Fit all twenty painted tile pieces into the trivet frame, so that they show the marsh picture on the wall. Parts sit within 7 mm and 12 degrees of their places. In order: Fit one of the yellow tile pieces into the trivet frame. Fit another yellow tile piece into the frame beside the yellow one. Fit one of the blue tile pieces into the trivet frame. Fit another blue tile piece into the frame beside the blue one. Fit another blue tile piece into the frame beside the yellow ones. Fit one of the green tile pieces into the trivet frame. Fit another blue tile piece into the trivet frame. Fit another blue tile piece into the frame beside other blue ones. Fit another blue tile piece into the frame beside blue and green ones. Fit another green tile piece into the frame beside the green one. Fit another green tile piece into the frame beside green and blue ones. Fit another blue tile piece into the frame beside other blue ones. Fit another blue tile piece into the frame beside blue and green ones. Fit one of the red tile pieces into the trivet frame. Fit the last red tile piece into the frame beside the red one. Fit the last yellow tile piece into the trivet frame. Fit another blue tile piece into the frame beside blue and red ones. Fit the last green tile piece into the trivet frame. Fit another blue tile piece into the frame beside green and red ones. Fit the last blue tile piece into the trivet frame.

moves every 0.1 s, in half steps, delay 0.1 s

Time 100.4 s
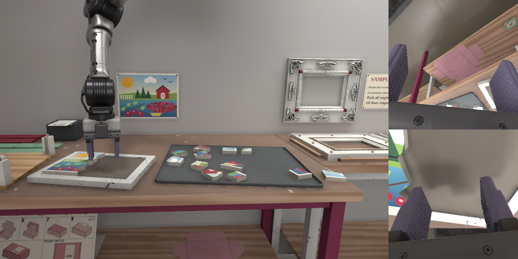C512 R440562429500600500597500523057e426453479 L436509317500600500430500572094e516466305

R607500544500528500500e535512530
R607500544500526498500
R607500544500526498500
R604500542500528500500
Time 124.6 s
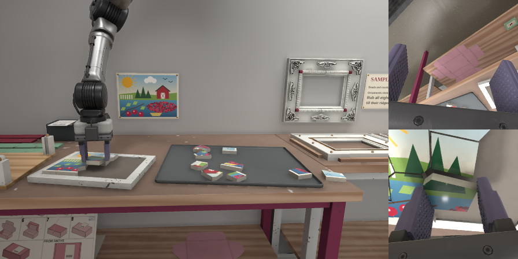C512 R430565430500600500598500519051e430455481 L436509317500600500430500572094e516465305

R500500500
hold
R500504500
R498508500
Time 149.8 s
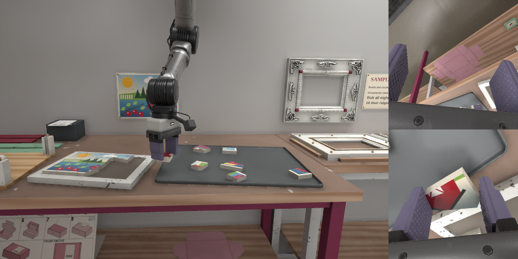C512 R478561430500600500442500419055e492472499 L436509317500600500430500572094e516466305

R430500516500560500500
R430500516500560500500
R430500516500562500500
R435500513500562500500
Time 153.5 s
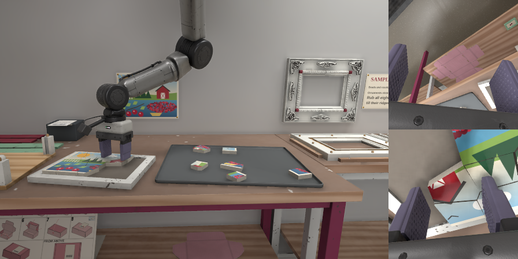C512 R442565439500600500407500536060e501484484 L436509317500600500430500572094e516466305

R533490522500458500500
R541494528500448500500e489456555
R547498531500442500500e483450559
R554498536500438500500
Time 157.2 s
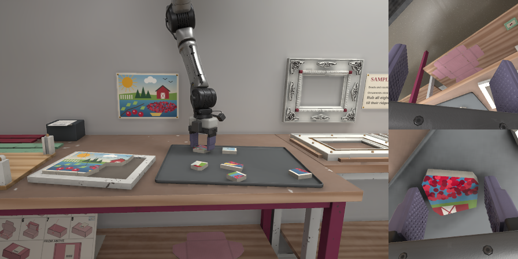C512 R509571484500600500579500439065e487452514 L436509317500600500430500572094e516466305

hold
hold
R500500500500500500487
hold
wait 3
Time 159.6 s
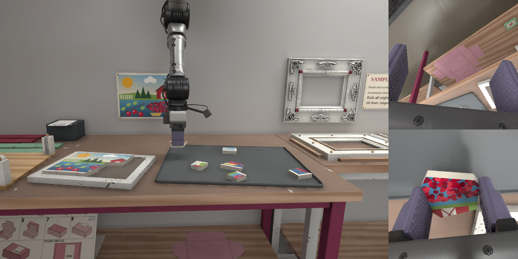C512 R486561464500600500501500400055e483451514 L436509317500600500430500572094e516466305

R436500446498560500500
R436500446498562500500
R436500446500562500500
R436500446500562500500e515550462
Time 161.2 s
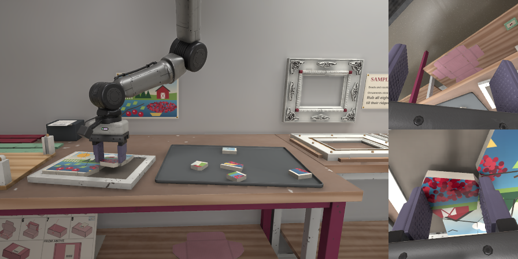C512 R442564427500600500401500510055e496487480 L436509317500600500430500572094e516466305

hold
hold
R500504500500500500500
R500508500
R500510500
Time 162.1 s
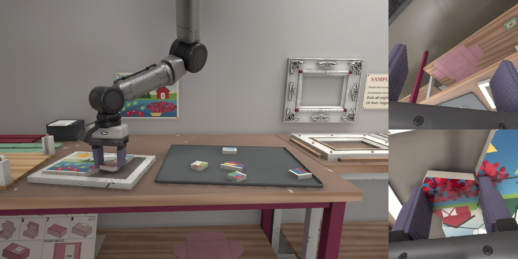C512 R441567427500600500401500511055e496488478 L436509317500600500430500572094e516466305

hold
hold
R500500500500500500505
hold
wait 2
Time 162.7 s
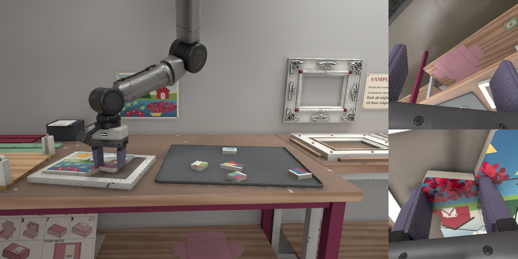C512 R441568427500600500401500511055e495488478 L436509317500600500430500572094e516466305

hold
hold
hold
hold
R502490500
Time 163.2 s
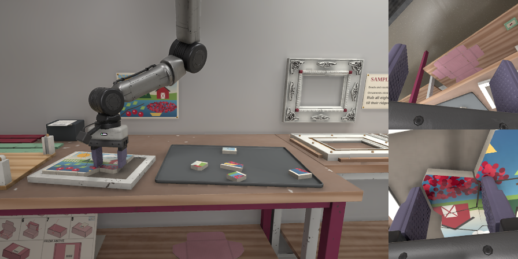C512 R441568427500600500401500511060e495488478 L436509317500600500430500572094e516466305

R504482501500500500513
R517478503500494500500
R533480503500486500500
R552486506500472500500e513476536
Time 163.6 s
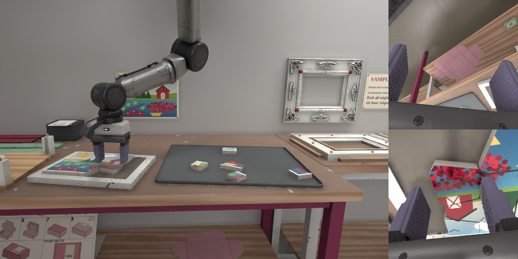C512 R444564427500600500400500508060e497487480 L436509317500600500430500572094e516466305

R565492507500458500500e509470543
R573496510500448500500e507468545
R584500509500442500500e507466544
R588502511500438500500
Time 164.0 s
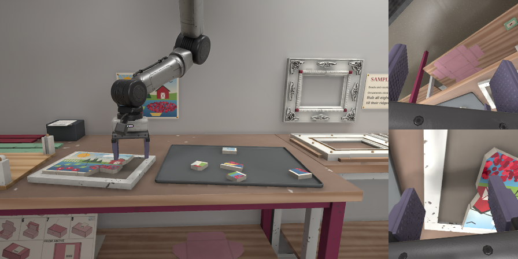C512 R458562429499600500403500475073e499481489 L436509317500600500430500572094e516466305

R588500511500438498500
R589500508500440498500
R590500510500440500500e497476527
R590500510500438500500e495478524
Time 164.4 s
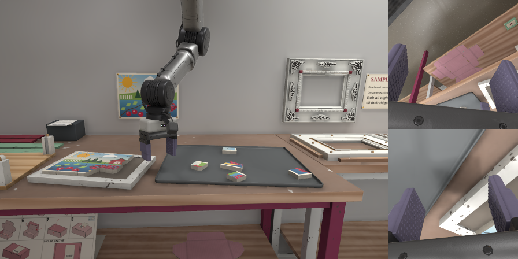C512 R478562431500600500425500434073e500474497 L436509317500600500430500572094e516466305

R588500511500438500500e495482517
R588500511500440500500
R590500510500440498500
R590500510500440498500
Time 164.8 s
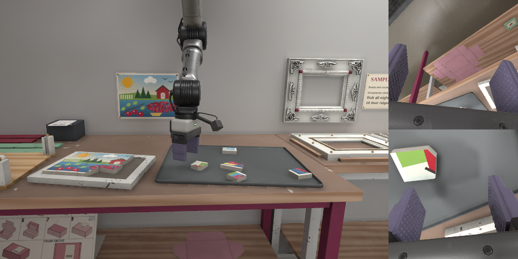C512 R498562434499600500464500407073e500470501 L436509317500600500430500572094e516466305

R590500510500438500500
R588500511500438500500e502502498
R584500509500440500500e499506494
R573502508500440500500
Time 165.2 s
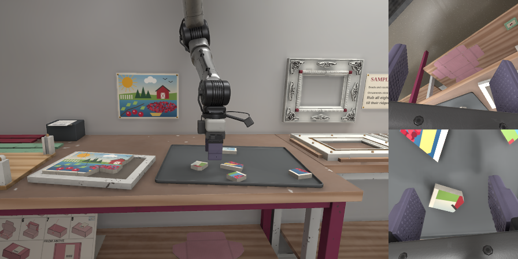C512 R517562436500600500510500401073e501469501 L436509317500600500430500572094e516466305

R567506507500440500500
R552512506502446500500
R538516505502454498500
R521518502500468498500
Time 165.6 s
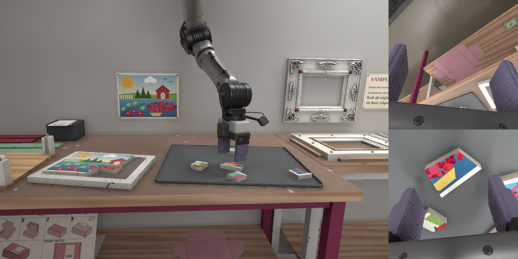C512 R530564438499600500551500414073e502471499 L436509317500600500430500572094e516466305

R508518500500480500500
R502512500
hold
hold
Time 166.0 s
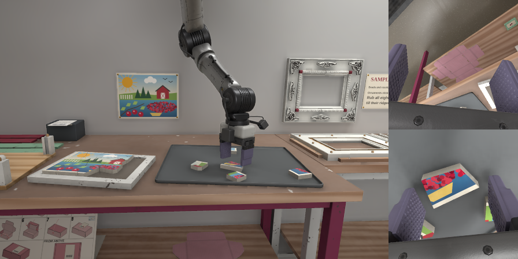C512 R532567438500600500562500421073e501474497 L436509317500600500430500572094e516466305

R498508502
R498516500
R498518500
R498516500e492510491
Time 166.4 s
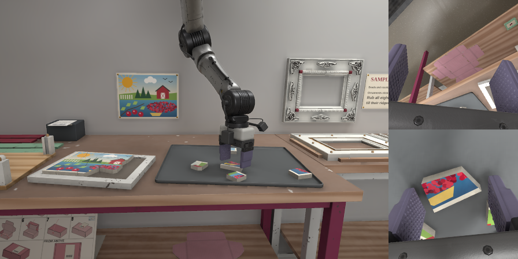C512 R532570438500600500562500421073e501474496 L436509317500600500430500572094e516466305

R500510500e493506493
R500504500e498502498
hold
R500500500500498500487
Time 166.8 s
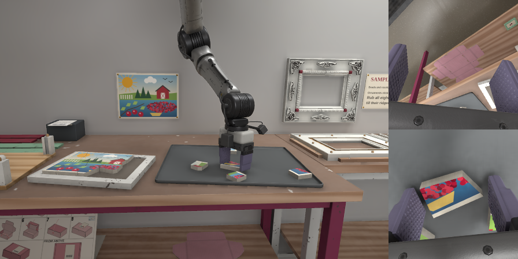C512 R532571438500600500561500421073e500476495 L436509317500600500430500572094e516466305

hold
hold
hold
hold
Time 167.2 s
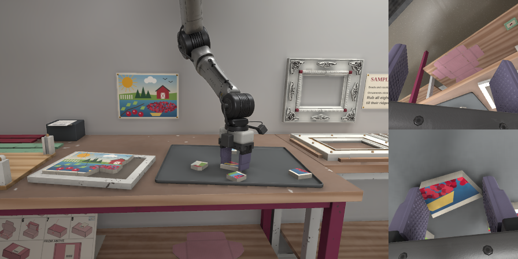C512 R532571438500600500562500422062e500476495 L436509317500600500430500572094e516466305

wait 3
R500486500
R496472499
R479460498
R457454490500498500500
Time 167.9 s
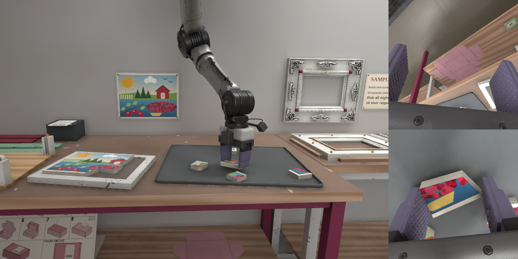C512 R532568438500600500562500422062e499475496 L436509317500600500430500572094e516466305

R427468482500494500500
R399486474500490500500
R384496471500488500500e410504488
R379498469500486500500
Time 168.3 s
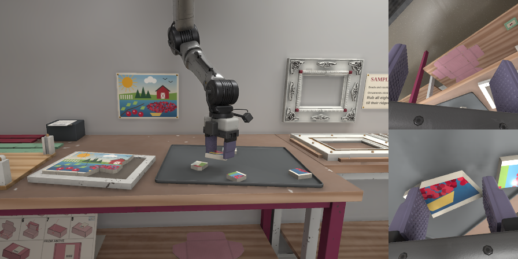C512 R517562434500600500565500424062e488473498 L436509317500600500430500572094e516466305

R378500470500486500500
R378500472500486500500
R380500471500486500500
R379500469500486500500
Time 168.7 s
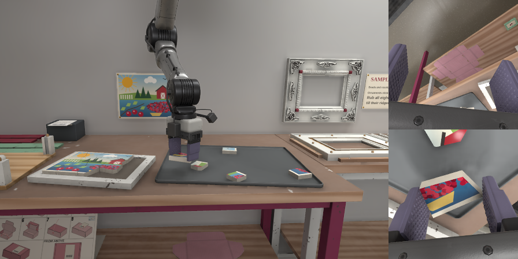C512 R490561428500600500573500432062e469472494 L436509317500600500430500572094e516466305

R378500470500486500500
R380500471500486500500
R382500471500486500500
R388500472500486500500e441486469
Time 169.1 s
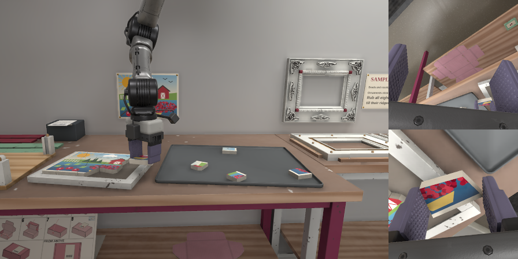C512 R464561421500600500580500440062e453470488 L436509317500600500430500572094e516466305

R405502476500488500500e451490471
R425506483500490502500
R453512489500492500500
R474516493
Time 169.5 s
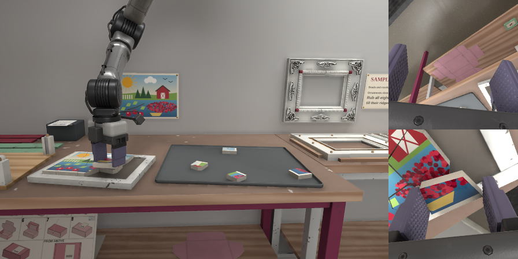C512 R443562416500600500585500448062e443468482 L436509317500600500430500572094e516466305

R489512496500498500500
hold
hold
hold
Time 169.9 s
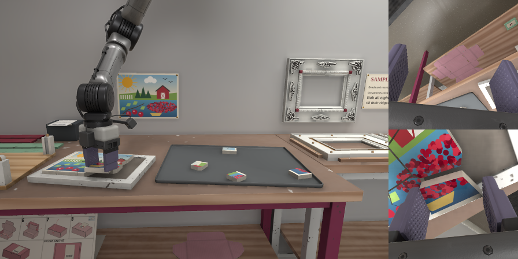C512 R439565415500600500586500450062e442469480 L436509317500600500430500572094e516466305

R500504502
R500508502
R500510500
R500510500500498500500
R498510502
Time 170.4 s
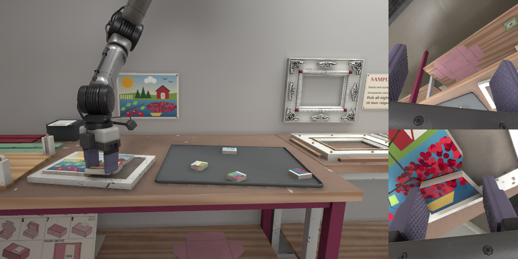C512 R439566415500600500586500450062e443470479 L436509317500600500430500572094e516466305

R498508502
hold
hold
hold
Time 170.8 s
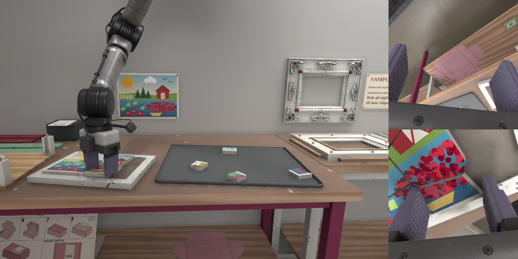C512 R439568415500600500587500450062e443471479 L436509317500600500430500572094e516466305

R500500500500500500505
hold
hold
hold
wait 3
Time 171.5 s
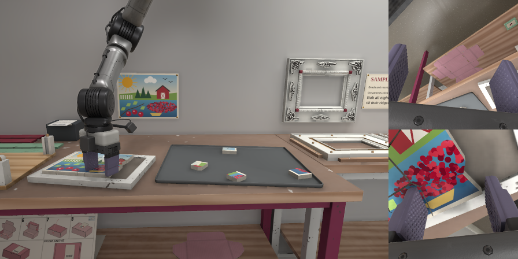C512 R439568415500600500587500450067e443471479 L436509317500600500430500572094e516466305

hold
R505486503
R514474509500500500495
R536474525
R559482541500498500500
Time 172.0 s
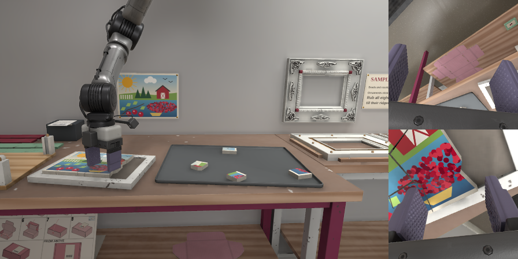C512 R441564417500600500587500450067e443469481 L436509317500600500430500572094e516466305

R581492555500494500500
R594498562500490500500
R601500567500488500500
R604502571500488500500
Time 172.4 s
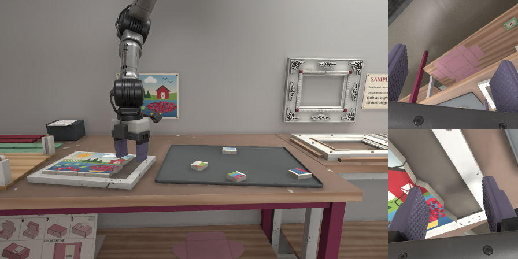C512 R459562429500600500589500455062e448465490 L436509317500600500430500572094e516466305

R604502571500488500500
R606500570500488500500
R606500570500488500500e541488532
R604500571500488500500
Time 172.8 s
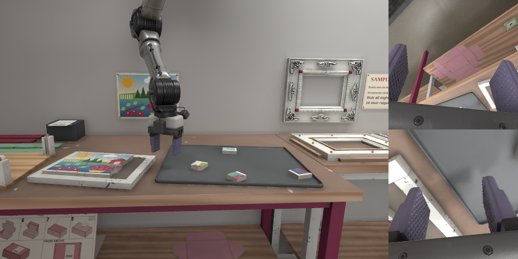C512 R482562445500600500593500463062e457461499 L436509317500600500430500572094e516466305

R602500569500488500500
R604500569500488500500
R606500570500488500500
R604500571500488500500
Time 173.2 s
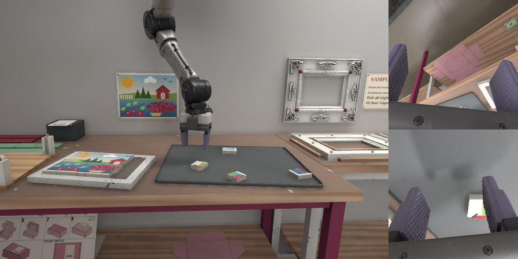C512 R505562460500600500596500472062e468459506 L436509317500600500430500572094e516466305

R602500569500488500500e557492517
R597500564500488500500
R583506555500488500500
R566512546502490500500
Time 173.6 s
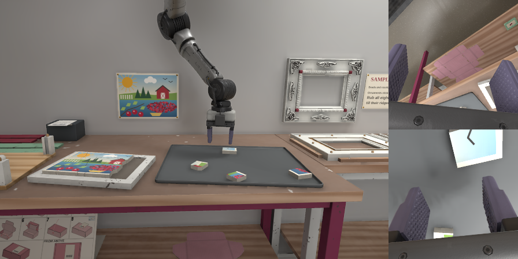C512 R527563475500600499598500481062e481457510 L436509317500600500430500572094e516466305

R541520528502494500500
R519524512
R505518503500498500500
R500506500
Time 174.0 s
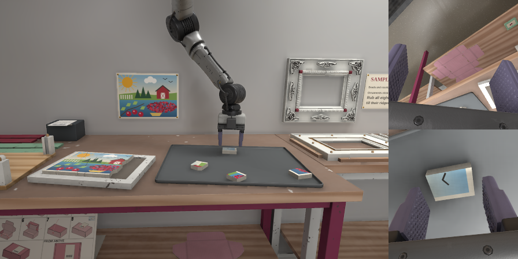C512 R534567480500600500599500485062e489459510 L436509317500600500430500572094e516466305

hold
hold
R498506500
R498510500
R498512500
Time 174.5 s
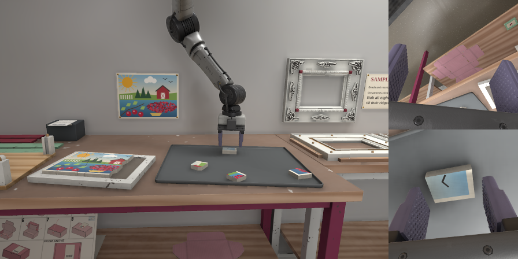C512 R534568480500600500599500486062e490460509 L436509317500600500430500572094e516466305

R498514500
R498514500
R498510500
R500506500
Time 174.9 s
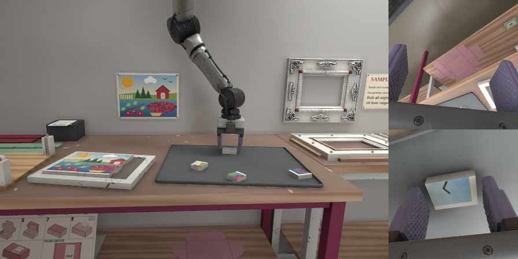C512 R534571481500600500599500486062e490461508 L436509317500600500430500572094e516466305

hold
hold
R500500500500502500487
hold
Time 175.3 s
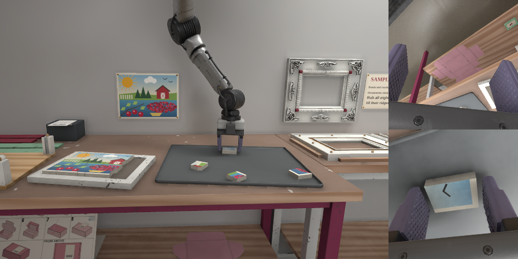C512 R534571480500600500599500486062e491462508 L436509317500600500430500572094e516466305

hold
hold
hold
hold
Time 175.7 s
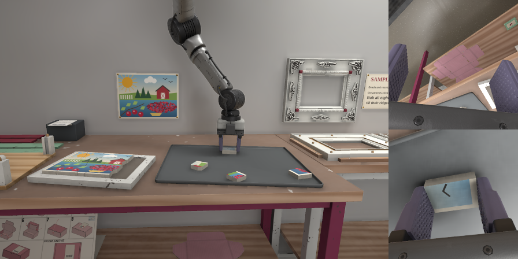C512 R534571480500600500599500485051e491461508 L436509317500600500430500572094e516466305

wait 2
R500488500
R498474498500498500500
R487462495500492500500
R471456488500486500500
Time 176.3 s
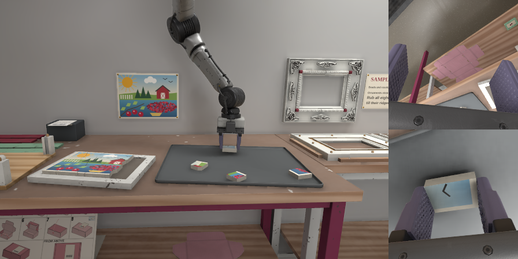C512 R534569480500600500599500486051e490460509 L436509317500600500430500572094e516466305

R442464477500474500500e431486502
R417480466500462500500
R401494457500450500500
R397498456500444498500
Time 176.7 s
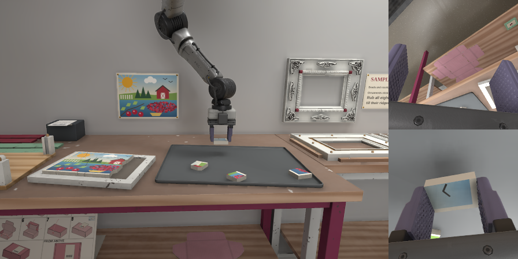C512 R522561475500600500600500505051e476457509 L436509317500600500430500572094e516466305

R393500455500442500500
R393500455500442500500
R397500454500442500500
R395500454500440500500
